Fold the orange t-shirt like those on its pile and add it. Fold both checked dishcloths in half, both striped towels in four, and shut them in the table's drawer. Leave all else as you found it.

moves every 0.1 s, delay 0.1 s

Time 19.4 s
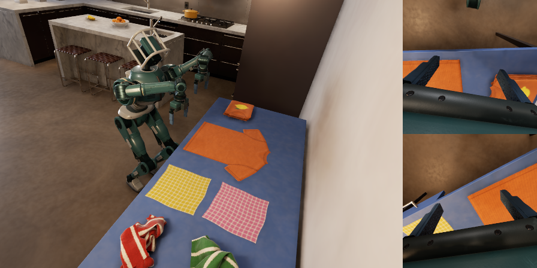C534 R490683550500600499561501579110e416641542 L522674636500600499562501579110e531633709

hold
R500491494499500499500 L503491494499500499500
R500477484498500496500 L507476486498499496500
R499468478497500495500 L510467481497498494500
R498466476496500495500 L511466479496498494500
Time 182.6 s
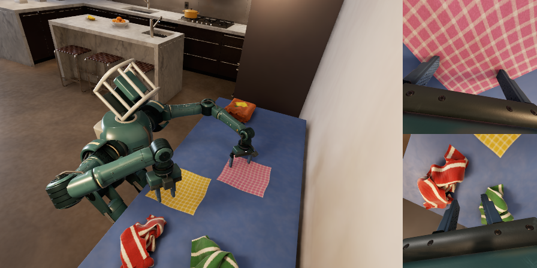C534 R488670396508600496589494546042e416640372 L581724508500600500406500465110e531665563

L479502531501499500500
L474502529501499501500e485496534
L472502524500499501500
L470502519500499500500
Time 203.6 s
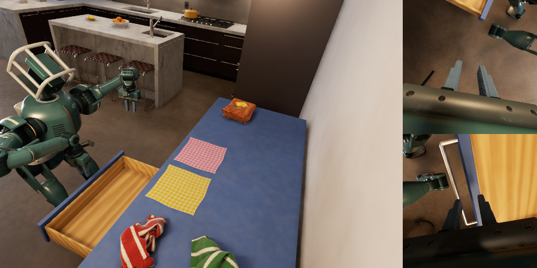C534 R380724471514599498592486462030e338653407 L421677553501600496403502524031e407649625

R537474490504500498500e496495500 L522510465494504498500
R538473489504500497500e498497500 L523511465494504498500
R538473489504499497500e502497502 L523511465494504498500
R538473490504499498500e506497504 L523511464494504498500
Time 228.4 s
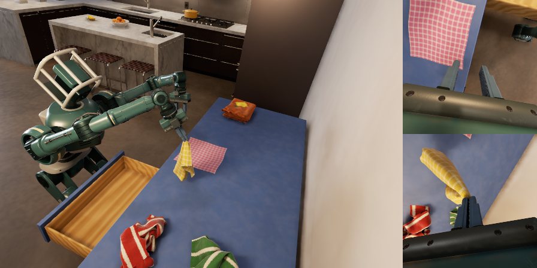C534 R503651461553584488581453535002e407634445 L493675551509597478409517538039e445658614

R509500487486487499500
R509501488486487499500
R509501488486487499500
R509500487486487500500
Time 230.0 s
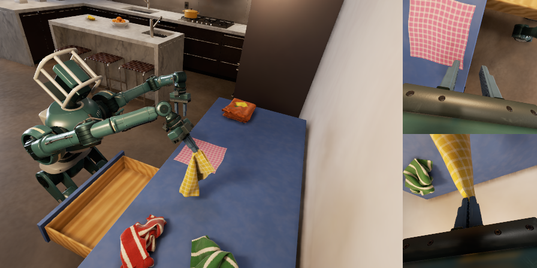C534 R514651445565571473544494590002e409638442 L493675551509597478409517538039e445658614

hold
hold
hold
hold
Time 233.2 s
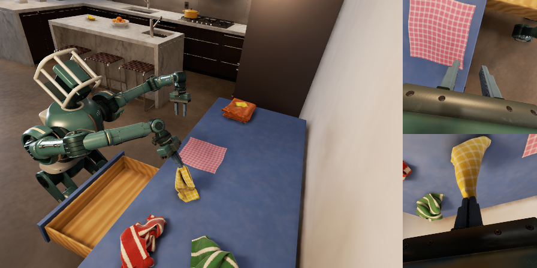C534 R498682451554582478542497591002e403640426 L493675551509597478409517538039e445658614

R474531510502498507500
R474532510502498507500
R474532510502498508500
R474531510501498508500
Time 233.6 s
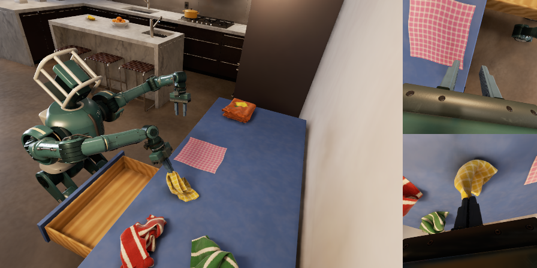C534 R486697456545587482539499592002e401642421 L493675551509597478409517538039e445658614

R474530510501499506500
R474529510502500505500e499504495
R474528510502500505500
R476525509501499505500
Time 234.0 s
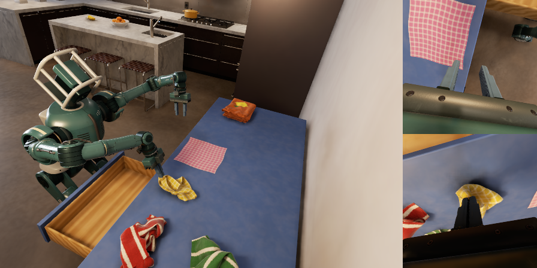C534 R475710461538591485539500592002e401645418 L493675551509597478409517538039e445658614

R479522508501499504500
R482518507501500503500
R486515505501500502500
R490511504501500502500
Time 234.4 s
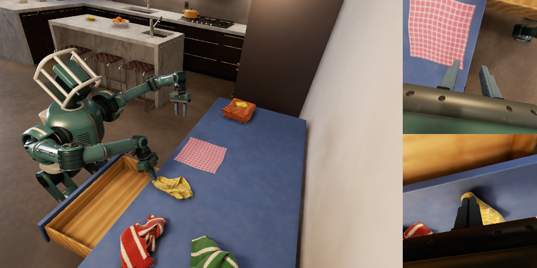C534 R466719465533593486538500593002e401647416 L493675551509597478409517538039e445658614

R494506502
hold
hold
hold
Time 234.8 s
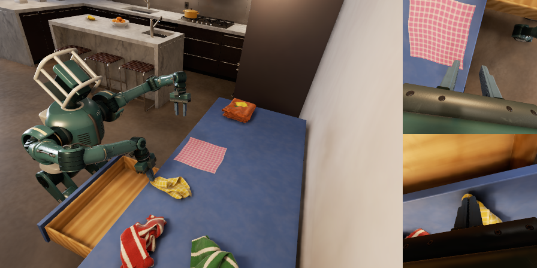C534 R464721465531594487538500592002e401648416 L493675551509597478409517538039e445658614

hold
R499500500500500500510
R499500501500500500518
R499499501
R498499501500500500518
hold
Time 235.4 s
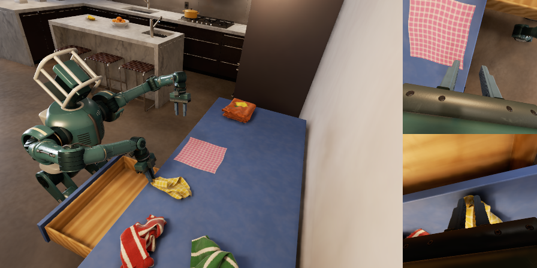C534 R464721466531594487538500592020e401648416 L493675551509597478409517538039e445658614

R498499501500500500506
R494494502
R489488504500500500506
R487486505
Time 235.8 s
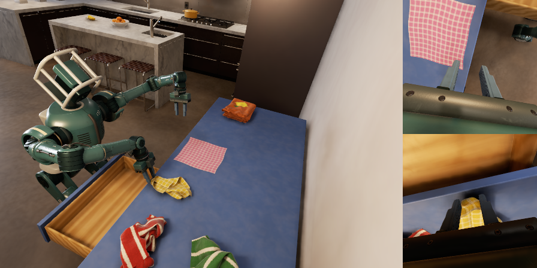C534 R462720466531594487538500592035e400647416 L493675551509597478409517538039e445658614

R488485504
R496477495502504502500
R505468486503507505500
R509464482504509506500e491489497
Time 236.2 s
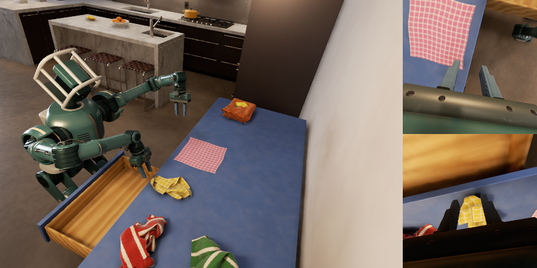C534 R458712467530594487540499591041e397643414 L493675551509597478409517538039e445658614

R509465483504509506500
R509464482504509506500
R509465481504509506500
R509465482504509505500
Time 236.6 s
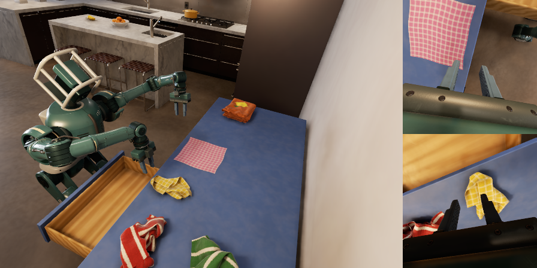C534 R462696459520597490553498585041e394640413 L493675551509597478409517538039e445658614

R509464483504509505500
R509465482504508506500
R509468483504508505500
R505480491502505503500
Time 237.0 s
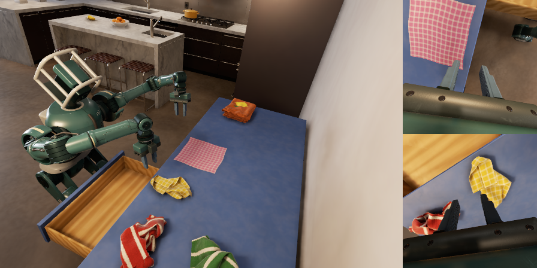C534 R465680451511599495564497577041e394637416 L492675551509597478409517538039e445658614

R501493497
hold
hold
hold
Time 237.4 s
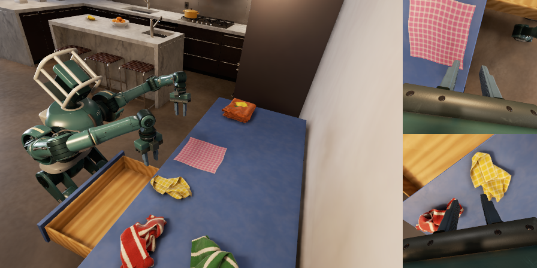C534 R466675448508600497567497574041e395636418 L493675551509597478409517538039e445658614

hold
R501501500
R502501499
hold
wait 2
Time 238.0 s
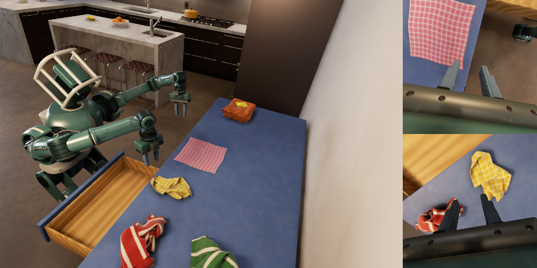C534 R467675448508600496567497574041e395636418 L493675551509597478409517538039e445658614

R500503500501501500500 L499502494499497501500
R501505499502501500500 L499504488499494502500
R503507497502501500500 L499506483499491503500
R503509497503501500500 L498507479498489503500
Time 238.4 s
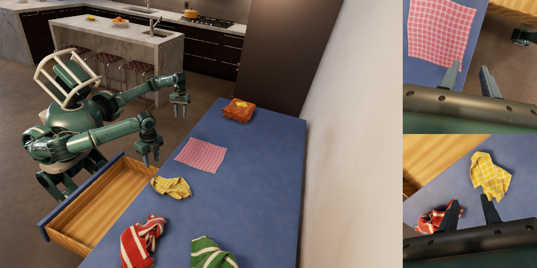C534 R467677448508600498568496573041e395637417 L492676548508597477407515532039e446657613

R504511497503501500500 L497509475497487504500
R504512496504502500497e499505495 L497510471497486505500e508496489
R505514495504502500500 L497511469497484506500e509495486
R504515494504502500500 L497511467497483506500e510496484
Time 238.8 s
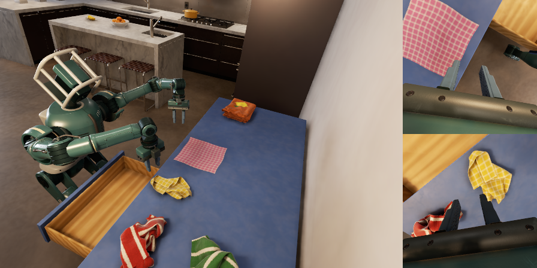C534 R469682446508600503570492571038e396640415 L490680536506597475401509512039e449657609

R505515495505502500500 L497512467497483506500
R505514495505502500500 L497511467497483506500
R505514495504503500500 L496511466497482506500
R505514495504503500500 L497512466497482506500
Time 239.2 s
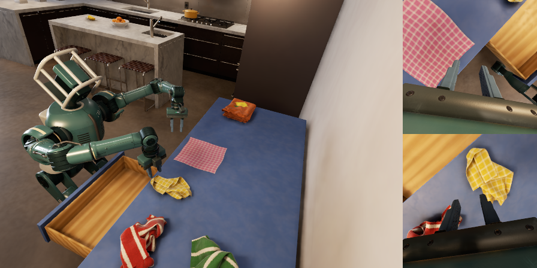C534 R471688444509599510572487568038e396644412 L488685521503596473401499485039e453655601

R505515495505502499500 L497512466496483506500
R505514495505502499500 L497511466496483506497
R504514495504502500500 L497511466497483506497
R505514496504502500497 L497512467497482506500
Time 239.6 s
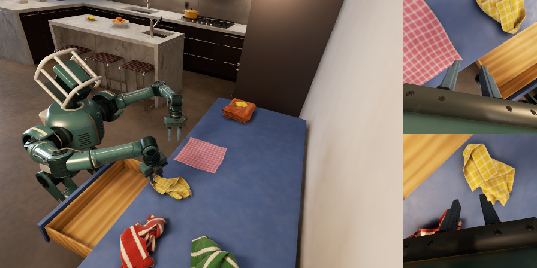C534 R473695441510598517574482565038e396649409 L486691506502595469409488460035e457656592

R505515495505502500497 L497512467497482506500e506497480
R505514495505502500500 L497511467497483505500
R504514495504502500500 L497510468497484505500
R504512496503502500500 L498510471497485505500
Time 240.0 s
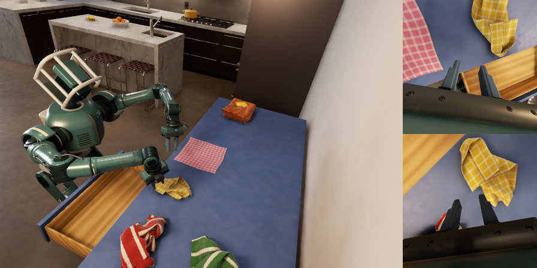C534 R475701439510597523576477561035e396653408 L484696491502594466424479438036e460655582

R504511496503502500500 L498509475497487505500
R503509497503502500500 L498507478498489504500
R502507497502501500500 L499505483498491503500
R502505498502500499500 L499504487499493502500
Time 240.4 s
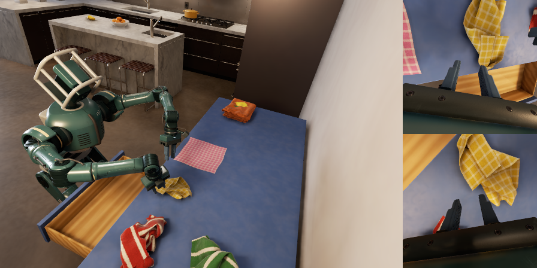C534 R477706438511596527578474558035e396657406 L483699481501593463439471426036e462656574

L499502493499496501500
hold
R500500500
hold
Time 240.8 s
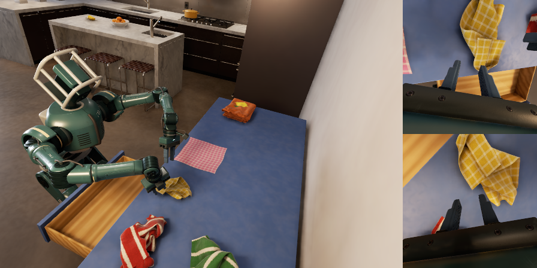C534 R477707437512595529577473557035e396658406 L483700478502593462444470423036e462656571

hold
R500500500501499499500
R500500500502498498500
R500500499503496496500
R500500500504495495497
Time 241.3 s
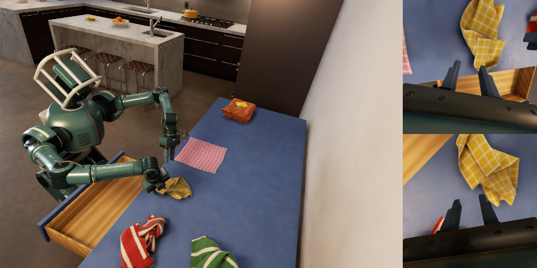C534 R477707437513594530576471558035e396659405 L483700478502592462444470423036e462656571

R499500501505494494500
R499501500506493493500
R499501501507493492500
R499501501507493492500
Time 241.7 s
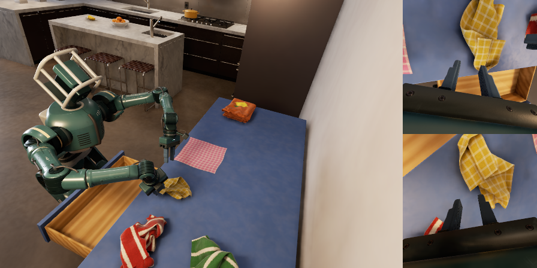C534 R477707437518591538567460562032e392662401 L483700478502592462444470423036e462656571

R499502501507492492500
R500503502506492492497
R499504502506493492500
R499503503507493492496
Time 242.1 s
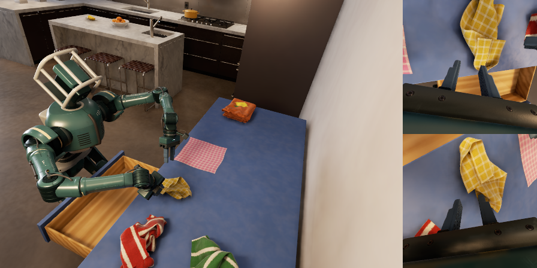C534 R477708438524583549554446565032e388667397 L483700478502592462444470423036e462656571

R499504502507492492500
R499505502506492493500e494509496
R498506503506492493500
R498506504507493492500 L500500500
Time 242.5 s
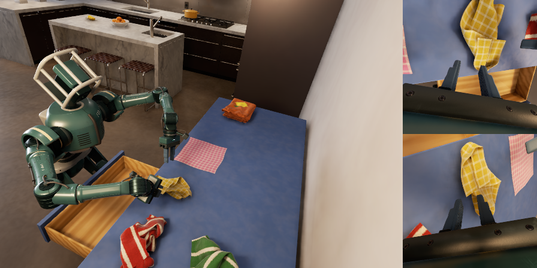C534 R476710439527575560539434564028e386672395 L483700478502593462444470423036e462656571

R499508505506495494500
R501510507503496496500
R505514513
R507517518
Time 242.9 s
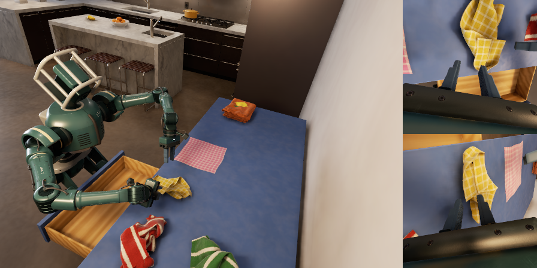C534 R476713441529567568526426562028e385678394 L483700478502592462444470423036e462656571

R506516517
R504512513
R503506507
hold
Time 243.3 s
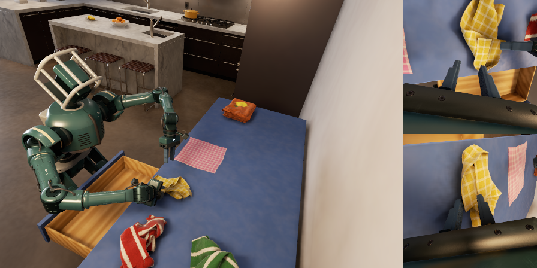C534 R479720448528567568526426562028e388681397 L483700478502593462444470423036e462656571

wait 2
R500500500
R500500501
R501501503
R502501505
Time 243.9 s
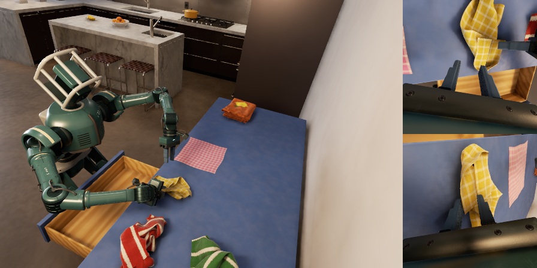C534 R479720449529567568526426562028e389681397 L483700478502593462444470423036e462656571

hold
hold
R500500500501500500492
hold
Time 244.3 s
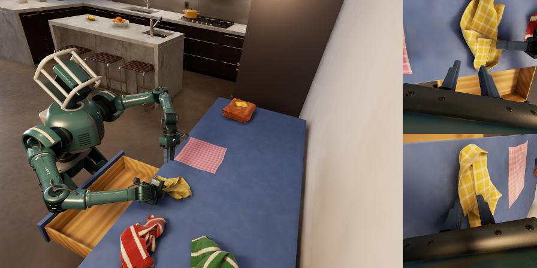C534 R480720450529567568526426562028e389681398 L483700478502593462444470423036e462656571

hold
hold
R500500500500500500493
hold
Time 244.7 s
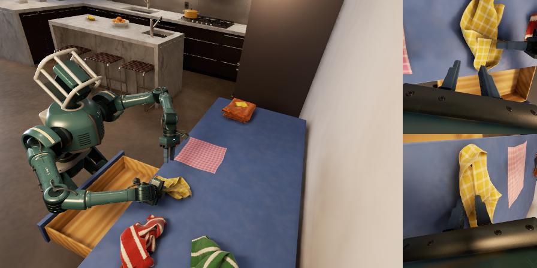C534 R480720450529567569526425561020e389681398 L483700478502592462444470423036e462656571

R500500500500500500496
hold
R500500500500500500495
hold
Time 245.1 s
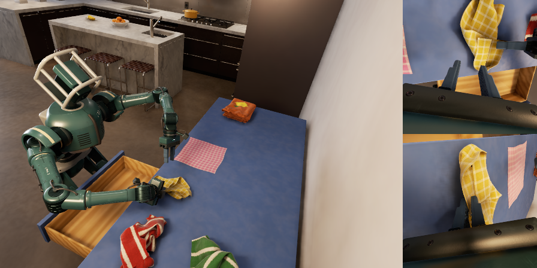C534 R480720450529567569526425561007e389681398 L483700478502592462444470423036e462656571

hold
hold
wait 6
R497498497499502502500
R494495493499505505500
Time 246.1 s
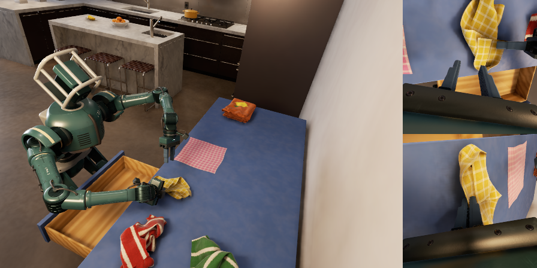C534 R479720450528567569526426561002e389681398 L483700478502592462444470423036e462656571

R491492490500507508500 L500500500
R489492488500509511500
R487492486500511512500
R485492485500512513500
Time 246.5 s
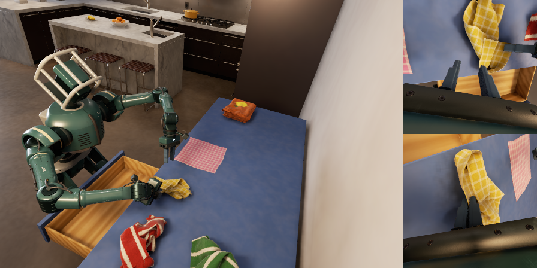C534 R475717445527571565543431557002e386678395 L483700478502592462444470423036e462656571

R485496485500512513500
R485498485500512513500e488487493
R485499486500513512500
R485499487500514512500
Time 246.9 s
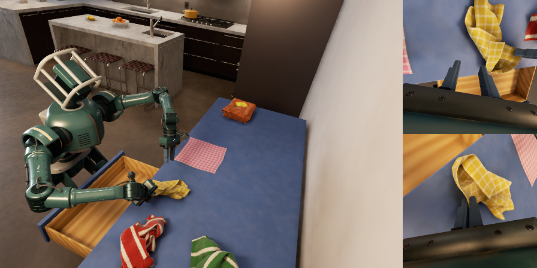C534 R468715439525576560566441546002e380673392 L483700478502592462444470423036e462656571

R485501487500514512500
R485500487500513512500
R485500489500512511500
R487500491500511510500
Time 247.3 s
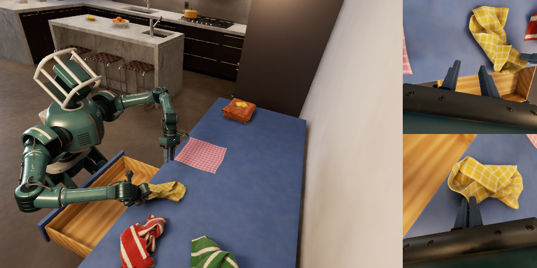C534 R461715433524580556583454530002e374669389 L483700478502593462444470423036e462656571

R489500493500509508500
R492501495500506505500
R496500497500503503500
hold
